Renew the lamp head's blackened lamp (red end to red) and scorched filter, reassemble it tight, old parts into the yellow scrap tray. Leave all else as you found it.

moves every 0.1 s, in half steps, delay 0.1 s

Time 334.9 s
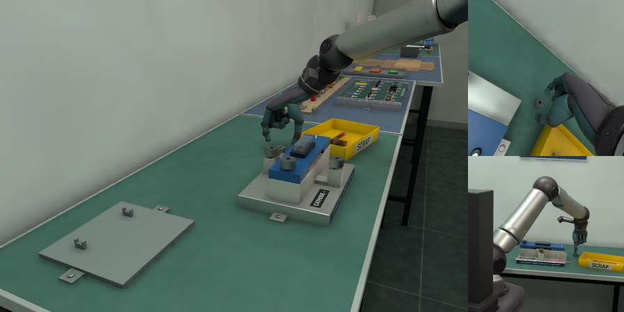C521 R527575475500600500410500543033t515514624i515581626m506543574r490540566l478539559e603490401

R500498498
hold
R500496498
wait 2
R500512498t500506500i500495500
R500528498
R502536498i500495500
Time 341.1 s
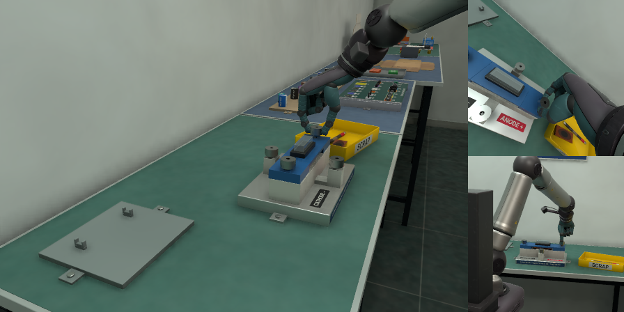C521 R542560448500600500410500544011t516527624i516561625m506545562r490543556l478542551e618470378

R507498495t500499500i500501500
Rt500497500i500503500
Rt500494500i500504500
Rt500485500i500517499m500498504r500498504l500499504
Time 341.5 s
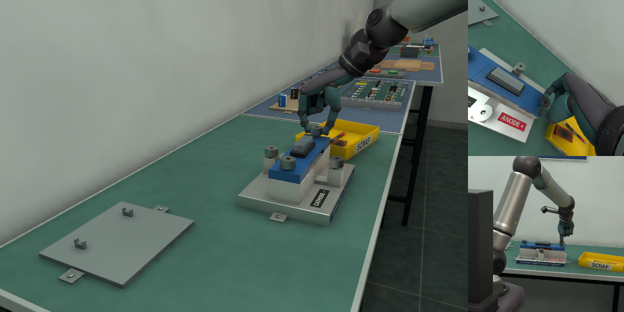C521 R543560448500600500410500544014t516526624i515565626m506546562r490543556l478542551e619469377

Rt499489500i500519499m500497505l500499503
Ri500514499m500499508r500498507l501498506
Ri500503500m500499507r500500504l500500503
Rm500501506r500500504l500500503
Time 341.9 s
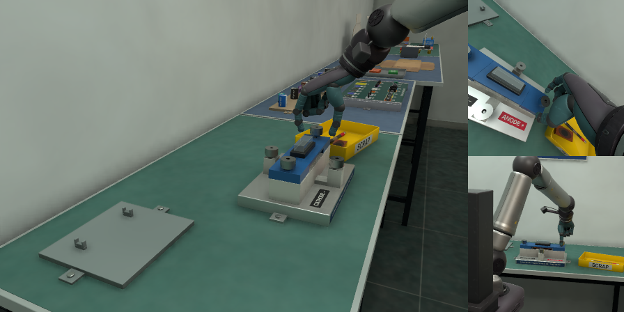C521 R543560448500600500410500544034t515514624i515583625m506543569r490541561l478540555e619469377

Rr500500502l500500502
Rr500500502
Ri500499500m500500501r500500502
R502498500l501500501
Rr500499501
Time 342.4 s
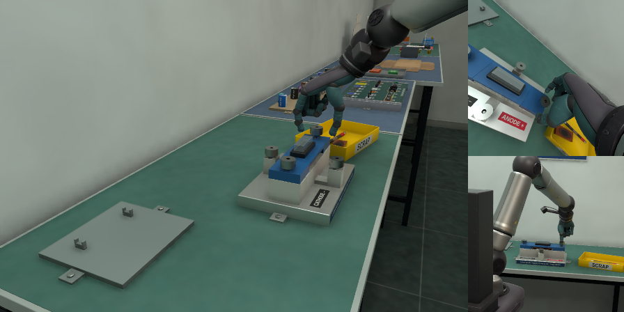C521 R543560448500600500410500544033t515513624i515580625m506544574r490541566l479540559e619469377

Rr500499501
Rl500499501
R508498499
R536500500
R569502498
R578504492
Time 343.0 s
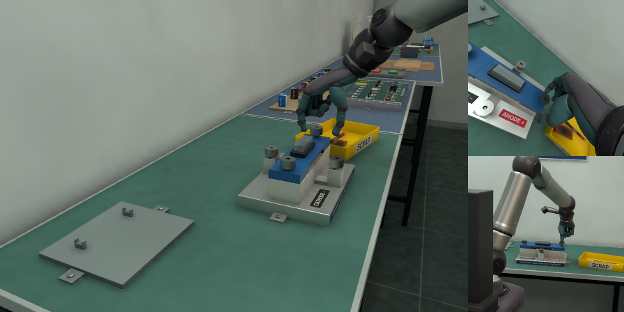C521 R548560448500600500410500544034t515513624i515582625m506544574r490540566l478539560e622468376

R562502485
R533502470i500492500
R505500460i501492500
R474500460i501494500
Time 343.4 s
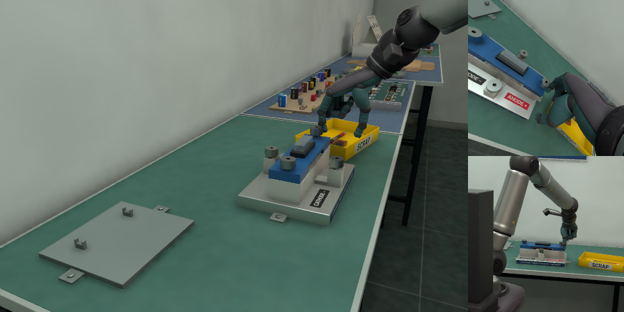C521 R556561445500600501410500544034t515513624i514581625m506544574r490540566l478539560e625467373

R456500469i502498501
R448502485i502502501
R454502502i501507501
R474502523i500510501
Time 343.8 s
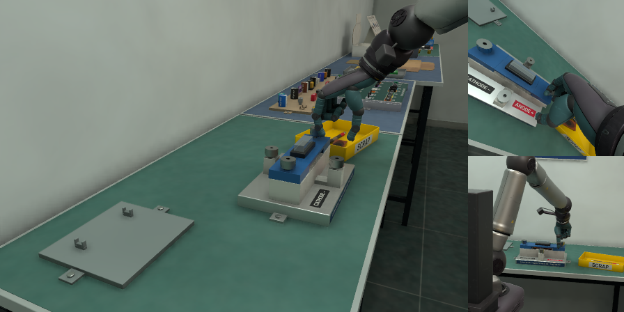C521 R548561441500600500410500543030t515514624i516573625m506544574r490540566l478539560e623466372

R498500535i499509500
R525500536i499509500
R543500533
R552500517i498499500
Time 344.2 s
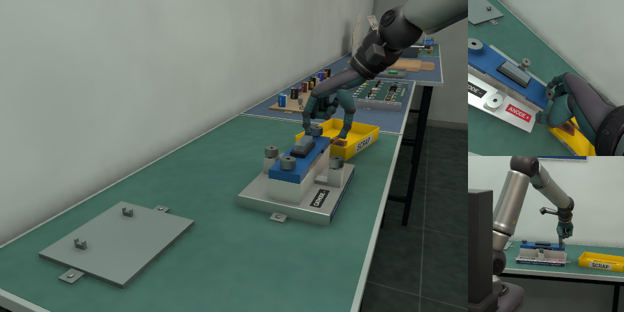C521 R549561446500600500410500543038t515514624i517590625m506544574r490540566l478539560e623468375

R550500497i498492500
R530500474i499488500
R505500460i500487500
R474500460i501489500
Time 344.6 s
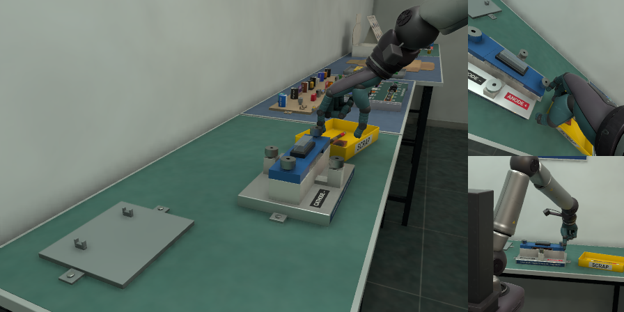C521 R556561445500600500410500544034t515513624i513582625m506544574r490540566l478539560e626466372

R455500465
R448502483i502499501
R454502502i501506501
R476502523i500509501
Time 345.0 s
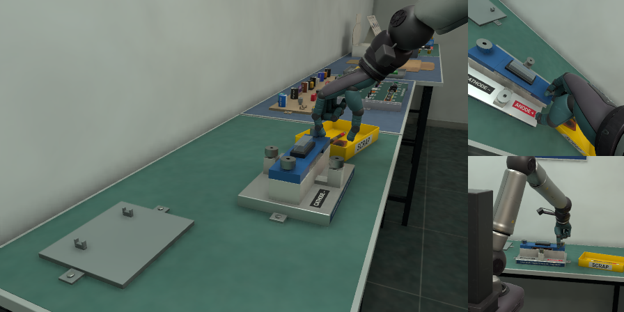C521 R548561441500600500410500544029t515514624i516571625m506544574r490540566l478539560e623466372

R500500535i499510501
R525500536i499509500
R543500535i498507500
R555500521
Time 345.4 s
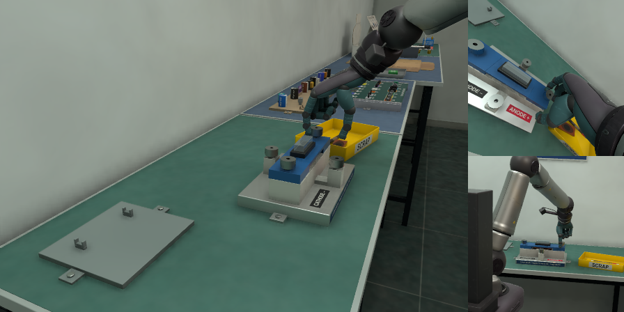C521 R549561446500600500410500543038t515514624i517590625m506544574r490540566l478539560e623468375

R550500497i498492500
R530500474i499488500
R505500460i501488500
R476500460i501491500
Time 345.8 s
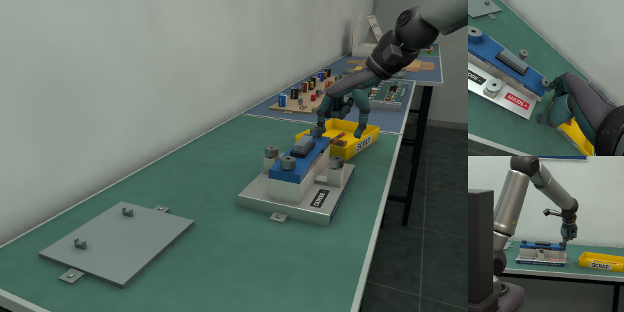C521 R556561445500600500410500544034t515513624i513582625m506544574r490540566l478539560e626466372

R457500467i502494501
R448502483
R454502502i501505501
R474502523i500509501
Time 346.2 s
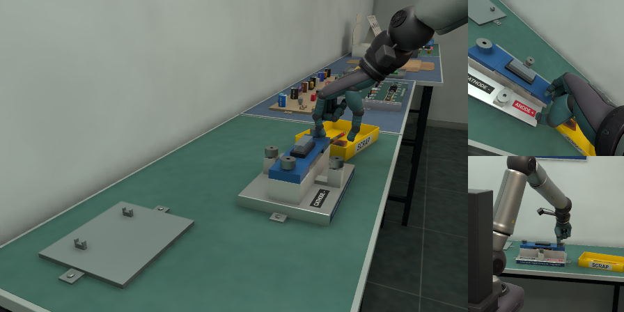C521 R549561441500600500410500544028t515514624i516570625m506544574r490540566l478539560e624466371

R498500535i500511500
R525500536i499511500
R545500535i498509500
R555500521i497502500
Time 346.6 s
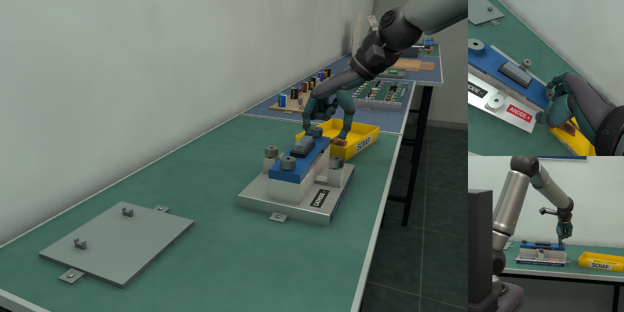C521 R549561446500600500410500543038t515514624i517590625m506544574r490540566l478539560e623468375

R551500499i498493500
R530500474i499488500
R505500460i500487500
R476500460i501489500
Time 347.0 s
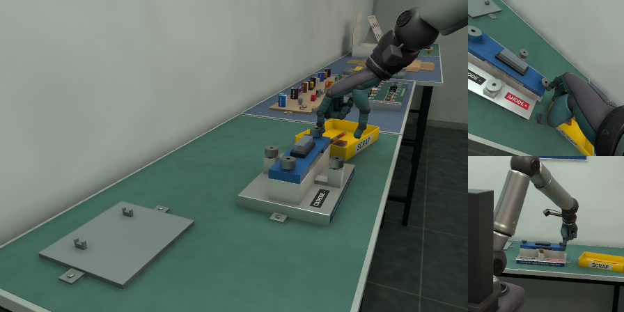C521 R556561445500600500410500544034t515513624i513582625m506544574r490540566l478539560e626466372

R455500467i502493500
R448502483
R454502502i501506501
R476502523i500509501
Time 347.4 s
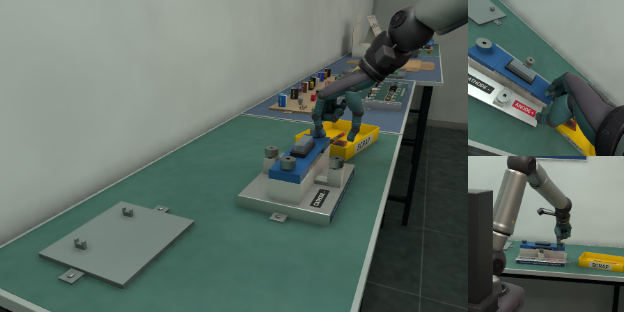C521 R548561441500600500410500544028t515514624i516570624m506544574r490540566l478539560e623467372

R498500535i500511501
R525500536i499511501
R543498537i498510501
R555500521i498503500
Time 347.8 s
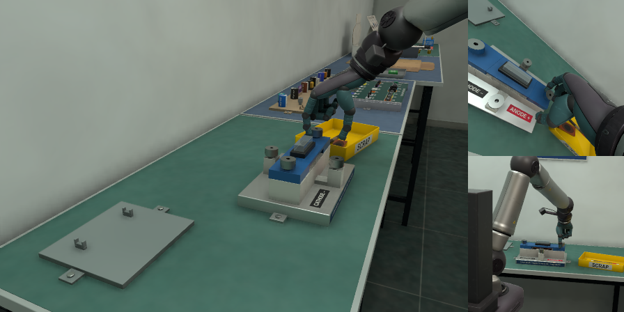C521 R548561445500600500410500543037t515514624i518587626m506544574r490540566l478539560e622468375

R551500499i498493500
R530500474i498489500
R505500460i499487500
R476500460i501489500
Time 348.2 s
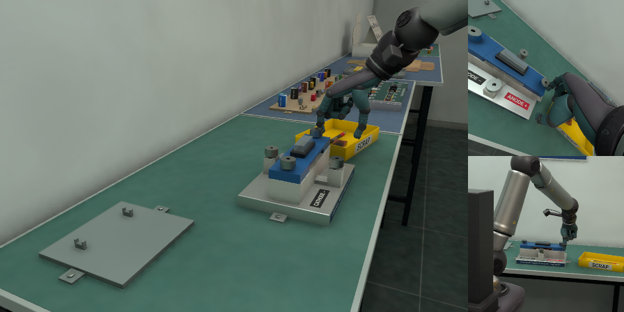C521 R556561446500600500410500544036t515513624i513586625m506544574r490540566l478539560e626467373

R457500467i502493500
R448502483
R452500503i501505501
R457496530i500509501
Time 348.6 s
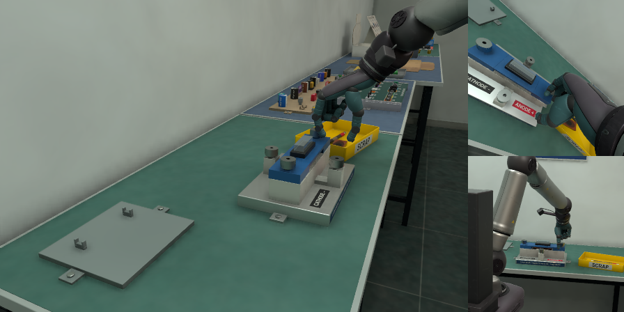C521 R548561441500600500410500544028t515514624i516571625m506543574r490540566l478539560e623467372

R462492550i500510501
R473492543i499510500
R488494524i499506500
Ri499501500
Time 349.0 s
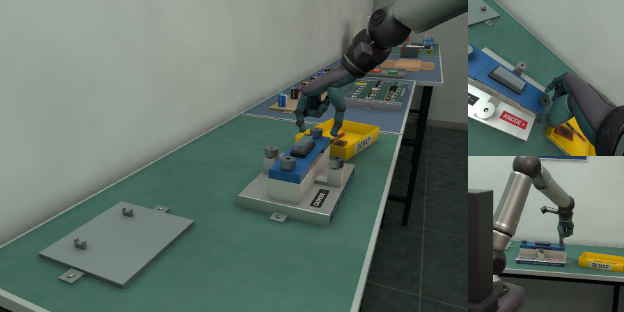C521 R543560448500600500410501544034t515514624i515581625m506544574r490540566l478539560e620469377

Ri500499500
Ri500498500
hold
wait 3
R500502500500460500500t500505500i500495500
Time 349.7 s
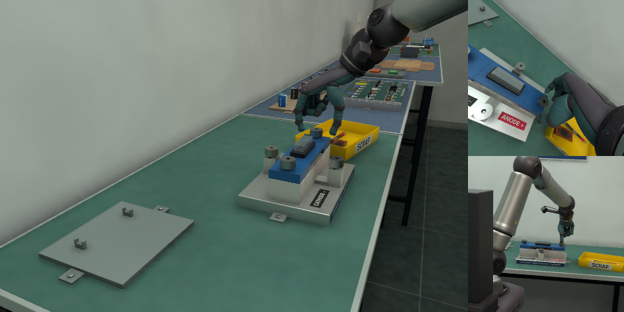C521 R543560448500600500410500544033t515513624i515580625m506544574r490540566l478539560e619469378

R500504500500418500500
R502504502498388500500i500495500e520554600
R502502502498380502500t500504500i500495500
R502502500498380502500i500495500
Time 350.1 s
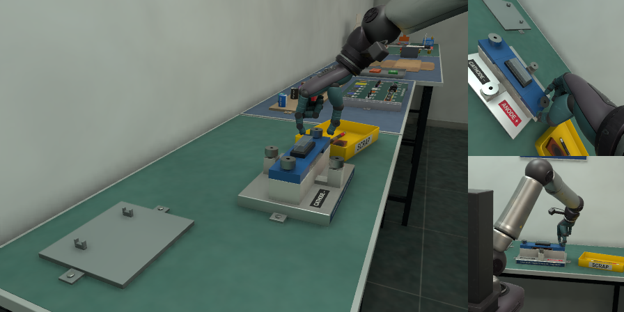C521 R543561448501600500400501498026t515518624i515575625m506544574r490540566l478539560e622474387

R504504499498386502500t500503500i500495500
R504504499498420500500t500503500i500495500
Rt500504500i500495500
R502498498500488500500i500495500
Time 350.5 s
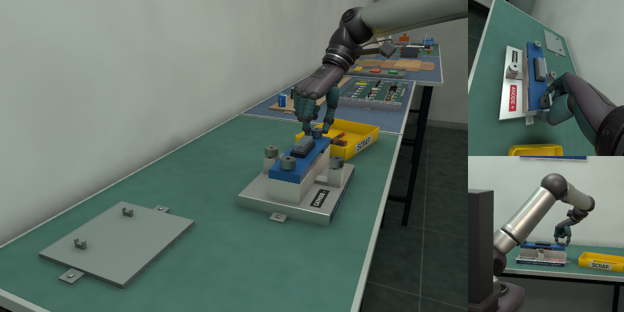C521 R543562448500600500420500440019t515522624i515569626m506544574r490540566l478539560e619487404

Rt500504500i500495500
Rt500504500i500495500
Rt500504500i500495500
Rt500504500i500499499
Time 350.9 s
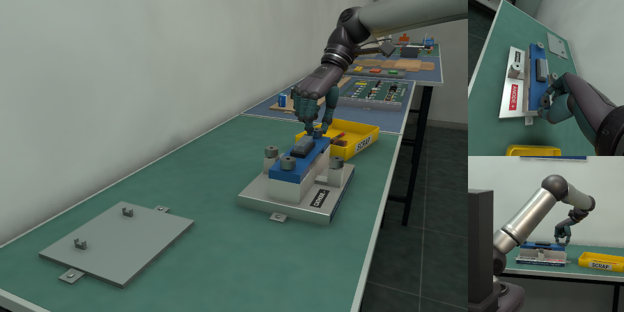C521 R543561448500600500420500440012t515526624i515565626m506544574r490540566l478539560e619488404

Rt500504500i500500499
Rt500501500i500495499
R502500500500506500500t501507498i502488497m500500499r500500499l500500499
R502498498500528500500t501516495i503479493m500500497r500500497l501500497
R502498500500556500500t503526490i505471488
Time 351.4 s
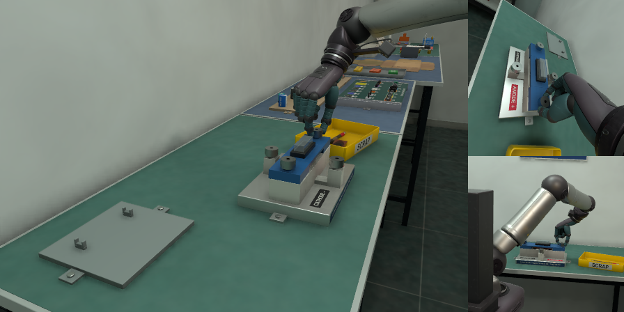C521 R543562448500600500419500441010t515528624i516563625m506544574r490540566l478539559e620487403

R502498500500576500500t503526490m500500497r500500497l501501497
R502498500500584500500m500500497r500500497l501501497
R504498499502586500500m500500497r500500497
R504498499502586500500t506526491m500500497r500500497l500500498
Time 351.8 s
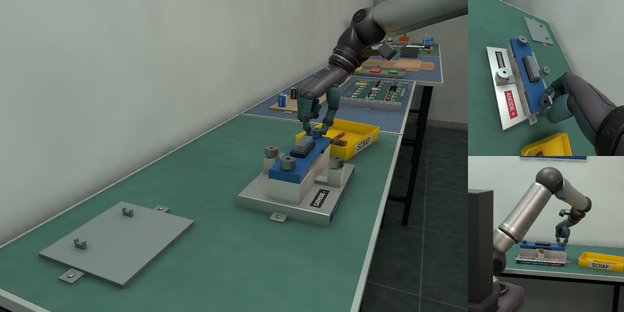C521 R543562448500600499402500481009t512529624i517562625m506544570r490540562l479540555e623477393

R504498499502586500500t508526491m500500497r500500497l500500498
R502498500502586500500
R504498499502586500500t510526490m500500497r500501498l500501498
R504498499502582500500
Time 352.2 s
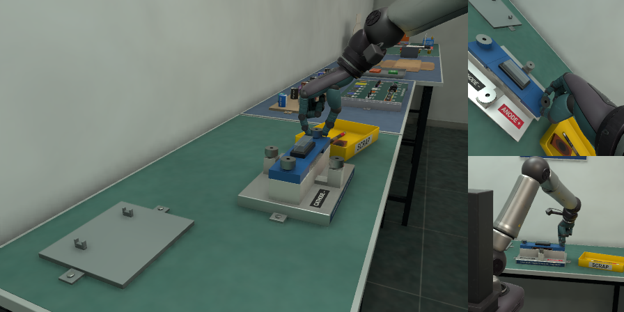C521 R543562448500600499404501526008t510529623i518562625m507544567r491540559l479540553e621472383

R504498499500566500500t513526490m500500497r500501498
R502498500500490500500
Rt514526490m500501498r499501499l500501499
R505498503500468500500
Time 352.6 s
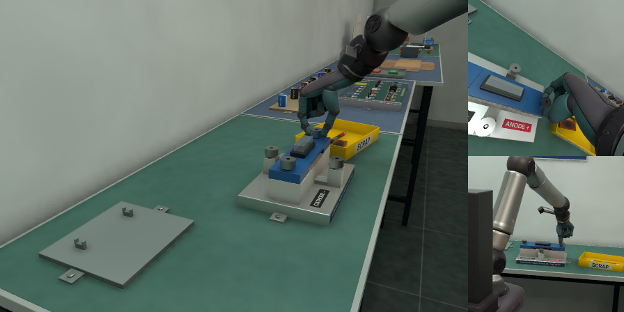C521 R542562447500600499418501557007t513530623i518561625m507544563r491541557l479541552e616468374

hold
Rt506525491r500502499
R504498501500502500500
R504498501500512500500
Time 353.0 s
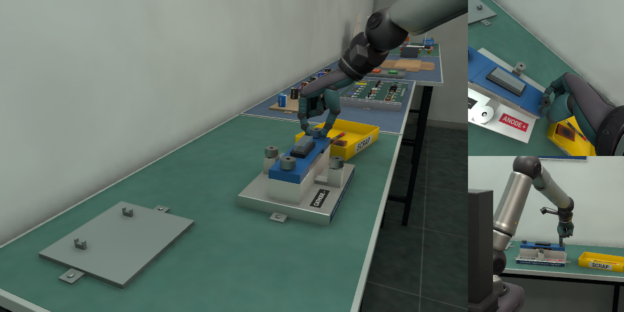C521 R542562447500600499411500546008t516530623i518562625m506545562r490542556l478542551e619469378

R504500501502526500500
R504500501502536500500
R504500501502538500500
R504498501500526500500
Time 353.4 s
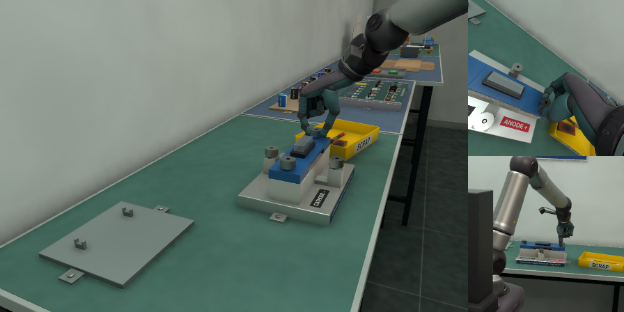C521 R542562447500600500417500556008t515530624i518561625m506545562r490543556l478542551e617468374

Rt510526490
hold
R507498503500502498500
hold
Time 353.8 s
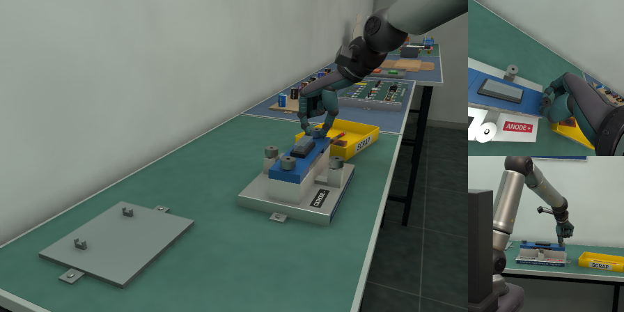C521 R542562447499600500424500565008t513530623i518561625m506545562r490543556l478542551e614468371

hold
R507498503500488500500t509520493i501478491
R507496503500476500500t503507499i500493498
R507496503500478500500t500499500i501501500
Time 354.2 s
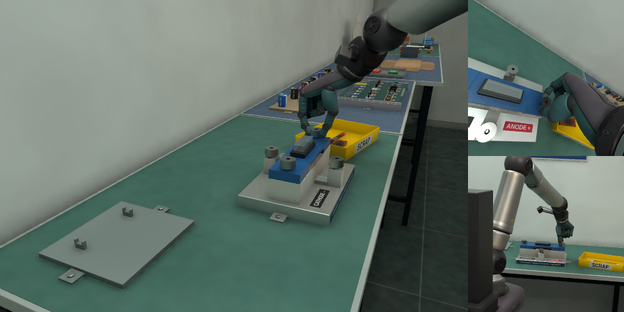C521 R542562447499600500422500562008t514530623i517561625m506545562r490543556l478542551e616468373

Rt499497500i501503500
Rt499495500i501504500
Rt500488500i499512499m500499505r500498504l500498504
R502498502t501491500i498513499m500499506l500499503
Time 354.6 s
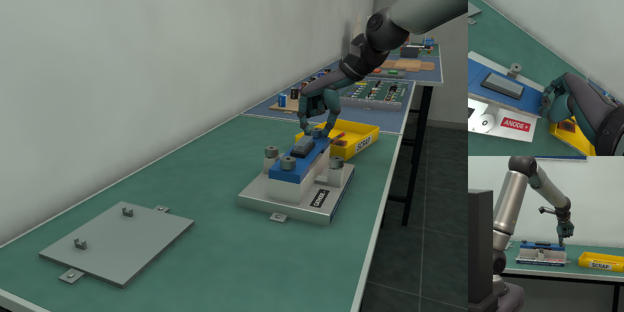C521 R543561448500600500418500557013t514527624i519566626m506545562r490543556l478542551e617468374

Ri496510499m500501507r500498507l501498506
R500494498t501495500i498505500m500500506r500500504
R500472498t501485501i499513501m500500505r500500504l500500503
R504446497t501474500i500524500m500499504r500500502l500500502
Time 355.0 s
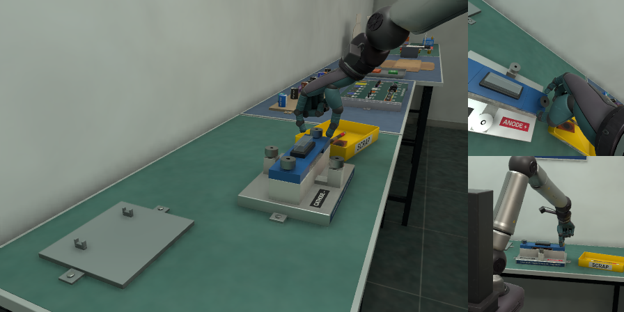C521 R543561448500600500418500557029t515517624i515578625m507544571r490541563l479539557e617468374

R520420498502498500500t500473499i500524499r500500502l500500502
R540410499500496500500i500516497r500500502
R569408500500492500500i500506498
R591412500500488500500r500499501
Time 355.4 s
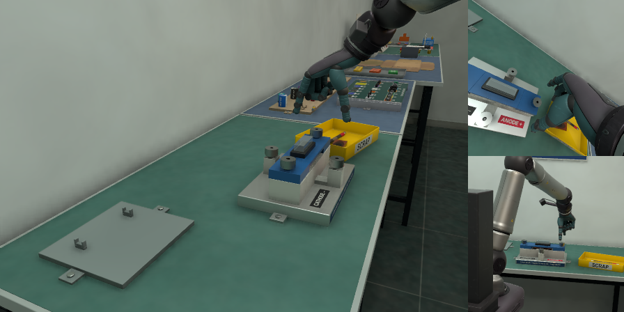C521 R547547448500600500417500555070t515488623i515604624m506544574r490541565l478539559e622465367

R609420499500488500500
R618428499500488500500
R620440499498488500500
R613454498498486498500
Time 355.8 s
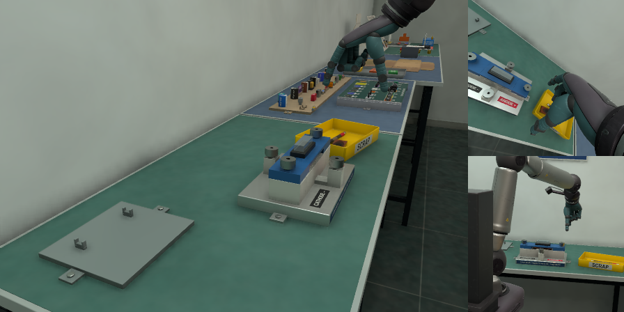C521 R563535448500600501413499550072t515488623i515605623m506544574r490540566l479539559e628463360

R589476498
R559496500500494500500
R530504499500496500500
hold
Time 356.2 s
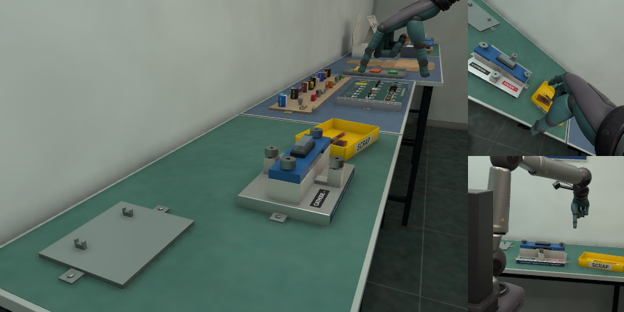C521 R580530447500600500410500544072t515488623i515605623m506544574r490540566l479539559e631462355

hold
R502500500
hold
hold
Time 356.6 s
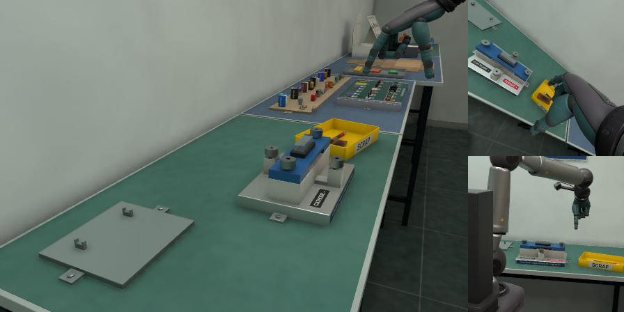C521 R581530447500600500410500543072t515488623i515605623m506544574r490540566l479539559e631462355

hold
hold
hold
hold
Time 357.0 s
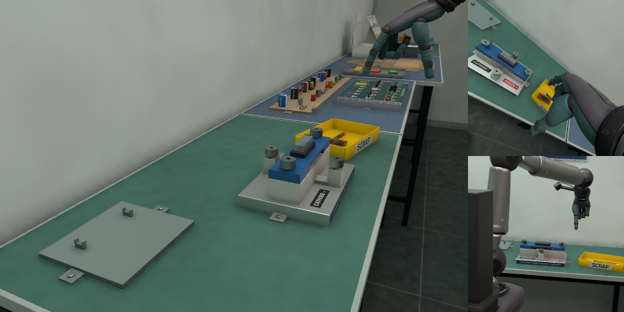C521 R581530447500600500410500544072t515488623i515605623m506544574r490540566l479539559e631462355

hold
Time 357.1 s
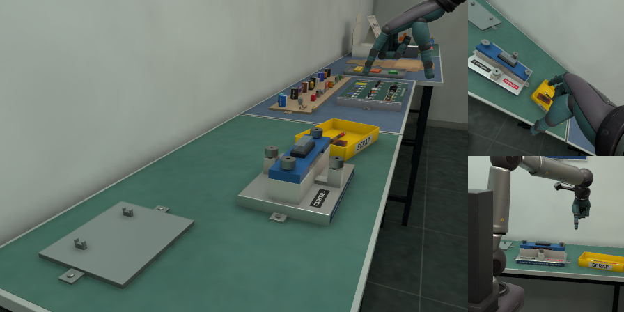C521 R581530447500600500410500544072t515488623i515605623m506544574r490540566l479539559e631462355

hold
hold
hold
hold
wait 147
done
